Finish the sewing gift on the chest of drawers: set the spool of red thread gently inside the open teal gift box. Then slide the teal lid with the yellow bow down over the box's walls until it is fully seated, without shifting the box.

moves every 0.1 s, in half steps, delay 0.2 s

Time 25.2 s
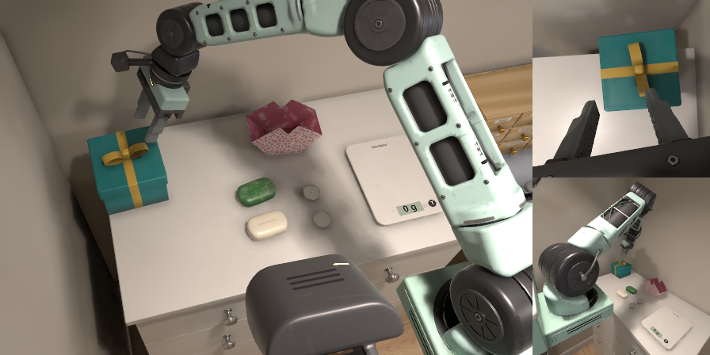C558 R456701399463591482456500590050e546611377

R501498496
hold
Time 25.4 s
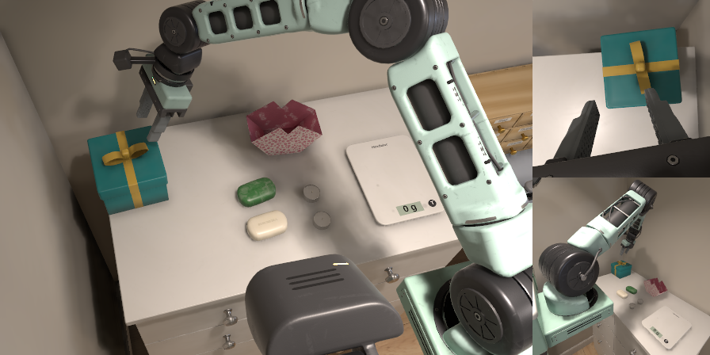C558 R457700399463591482456500590050e548609377

hold
hold
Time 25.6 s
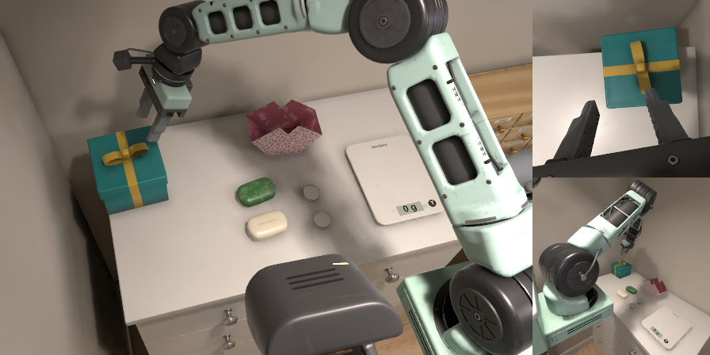C558 R457700399463591482456500590050e548609377

hold
hold
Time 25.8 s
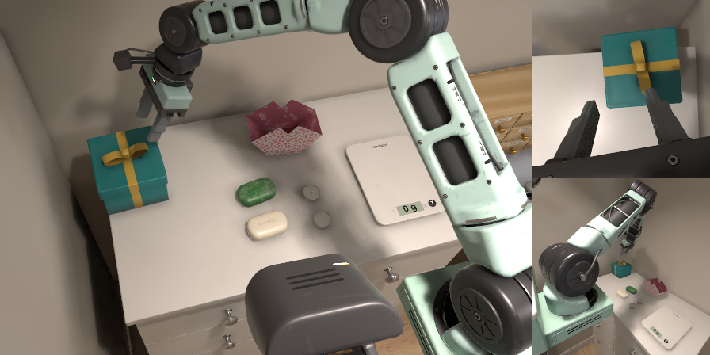C558 R457700399463591482456500590050e548609377

hold
hold
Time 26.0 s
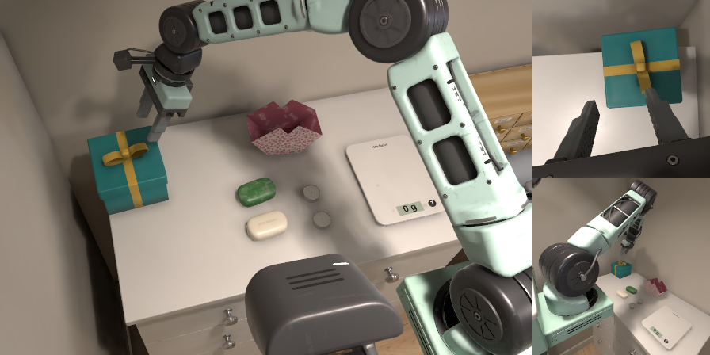C558 R457700399463591482456500590050e548609377

hold
hold
R500498498
done
